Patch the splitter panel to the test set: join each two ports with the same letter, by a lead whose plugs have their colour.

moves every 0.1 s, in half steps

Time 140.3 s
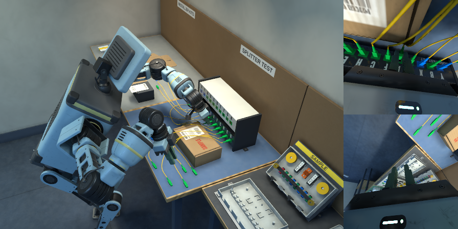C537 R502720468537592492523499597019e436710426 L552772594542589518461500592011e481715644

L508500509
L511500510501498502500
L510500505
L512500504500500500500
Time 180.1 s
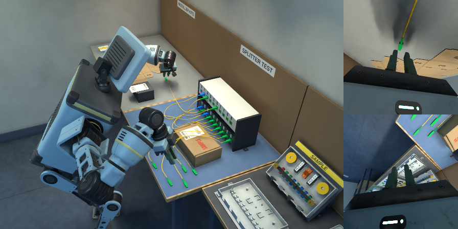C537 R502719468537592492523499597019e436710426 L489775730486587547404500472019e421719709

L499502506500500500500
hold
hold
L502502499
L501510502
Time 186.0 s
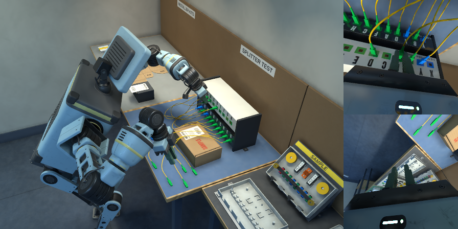C537 R502719468537592492523499597019e436710426 L548746608545587521458499591011e474699656

L511500502
L509500504
hold
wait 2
L509500506
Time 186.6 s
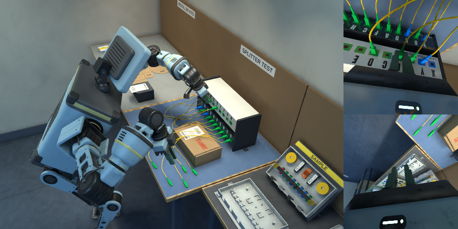C537 R502719467537592492523499597019e436710426 L550746608545587521458500591011e474700655

L514500510
L512500511
hold
hold
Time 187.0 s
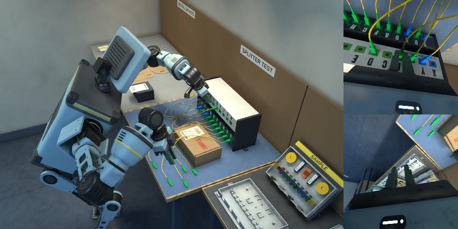C537 R502719467537592492523499597019e436710426 L550746609544587520459500591011e474700655

L516502514
L521502515
L520502516
hold
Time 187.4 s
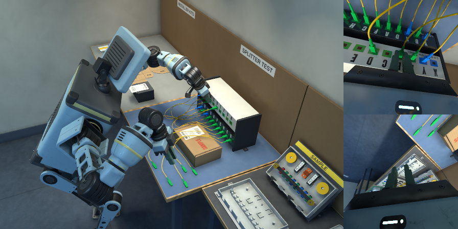C537 R502719467538592492523499597019e436710426 L551746609544588520459500591011e474701654

hold
L508502509
L505502504
L500500500
L496500498
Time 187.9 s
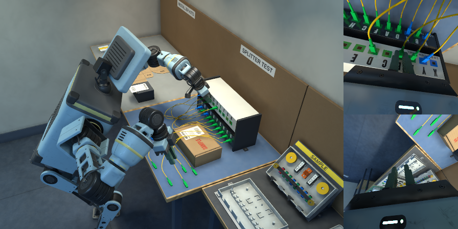C537 R502720468537592492523499597019e436710426 L551746609545587521459500591011e474700654

L496500498
hold
L496500498
hold
R498502501 L496500498500500500510
R495512510500502500500 L496500498500500500508
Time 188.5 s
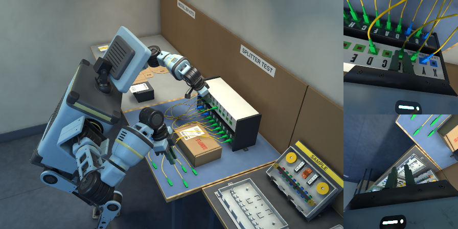C537 R502720468537592492523499597019e436710426 L551746609546586521458500591011e474700655

R489524524500508500500 L496498498
R483540540499518498500 L494484502
R477552553500528496500 L487468506
R474558559498534494500 L470448519
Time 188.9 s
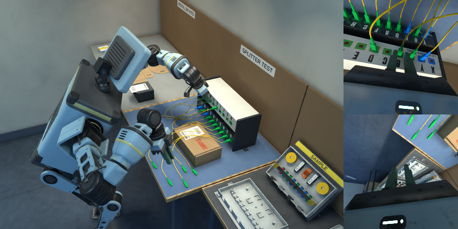C537 R499726474537592488532500595019e438711426 L550744609546586521458500591019e473698655

R472560561497536495500 L453438537
R472562561498536497500 L444442553
R472562561498536497500e554482532 L440454562
R472562561498536497500e562478541 L437464569
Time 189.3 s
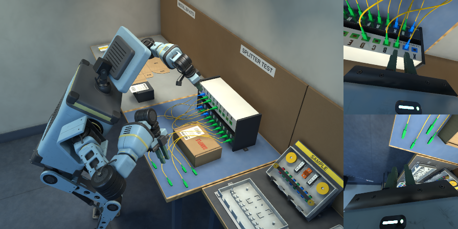C537 R493741488536590474559500581019e448708432 L538731620546586521458500591019e465693668

R472560561498536497500 L434468571
R472560561498536497500 L435474573
R472562561496536498500e577480572 L435478573499500503500
R472562561496536498500e572470582 L436482574498502504500e443522567
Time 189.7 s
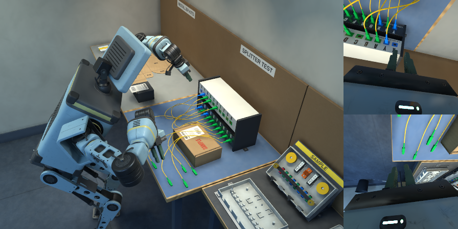C537 R487754501530588463578500563019e464705445 L524725635546586521459500591019e452692684

R472560561496534498500e565466591 L434484575499502506500e443528563
R472564563499524498500e561482592 L435488577497502507500
R472564563500512500500 L436486574497504507500
R475558557e547512577 L436486574498504508500
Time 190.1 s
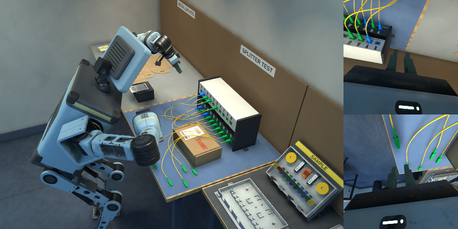C537 R482766513524586456588500548019e478701465 L511722650543588518460500592019e438698697

R480548546e531498570 L435490577496504509500e440538543
R488530529e516492547 L435492577496504509500
R493514514 L439494575497502507500
R498504504 L446494563499502506500
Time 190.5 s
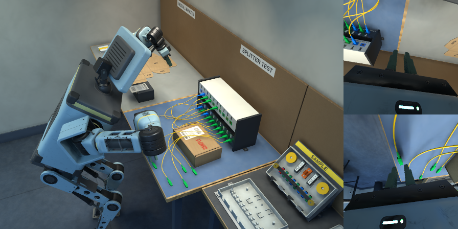C537 R478775522524586456588500548019e483701476 L496720668538591515464500593019e424706706

L456498550499502506500
L473498532
L489498516e492512505
R500500500 L497500507e501508502
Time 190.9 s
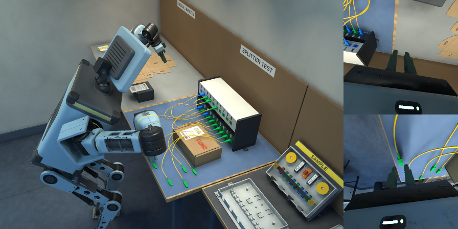C537 R478775522524587456588500548019e483701476 L489719676536592514465500594019e418710708

hold
hold
hold
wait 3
R497500499
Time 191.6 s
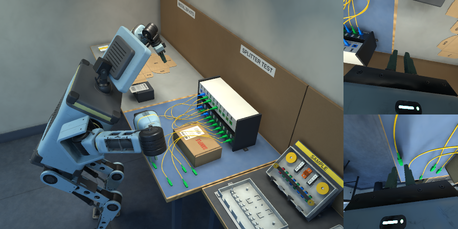C537 R478775522524587456588500548019e483701476 L489719676536592514464500593019e418710708

hold
R500500500
hold
R502502499
R503514498
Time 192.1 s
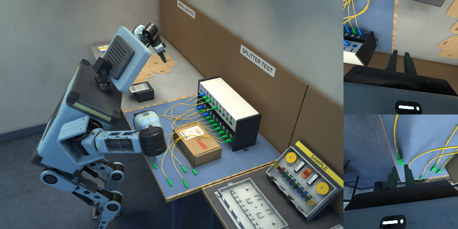C537 R478776522524587456588500548019e483701476 L489719676536592514464500593019e418710708

R502528496499498498500
R502534496 L500500500
R502530499
R500520500
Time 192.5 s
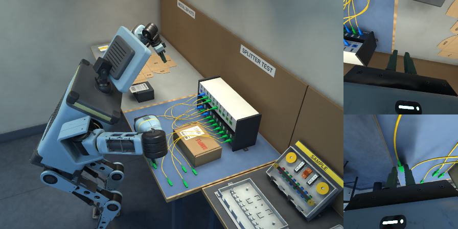C537 R478782521525586456588500548019e484705477 L489719676536592514464500593019e418710708

R500510500
hold
hold
R500500500500500500481 L500500500
hold
